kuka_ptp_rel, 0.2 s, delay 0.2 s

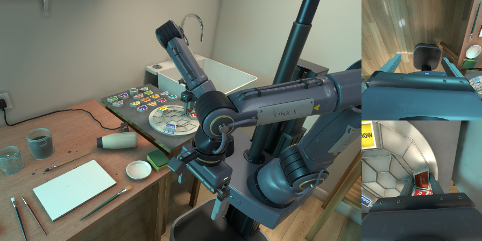R joints 61 28 -68 121 59 45 -85, -74 -491 33, 0 0 -100, -99 -16 0, 44. L joints -26 18 -3 92 -18 78 27, 427 126 279, 0 0 -100, 0 -100 0, 110. Torso joints 457. Base. Camera 715 363 720, -55 -63 -55, -79 60 10

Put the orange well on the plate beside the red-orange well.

R: PTP_REL {A1 -0.49, A2 -0.41, A3 -0.61, A4 0.02, A5 -0.63, A6 0.18, A7 0.41}
R: GRIP(52.6)
